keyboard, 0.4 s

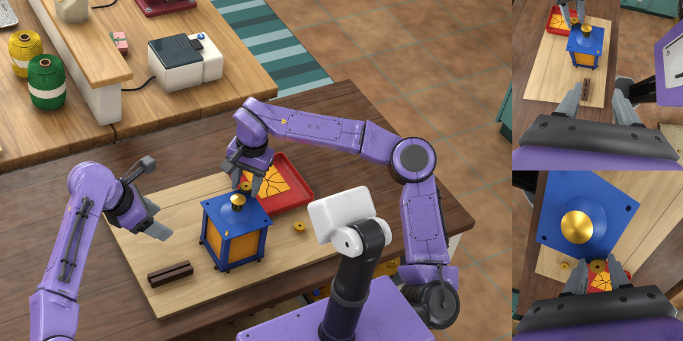R 124 1408 1324, 0 100 0, -91 0 41, 38. L -60 1305 1112, 57 77 28, 45 0 -89, 56. Camera 1566, 7 71 70, 99 -10 0

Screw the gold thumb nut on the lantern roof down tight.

R> q34 x26
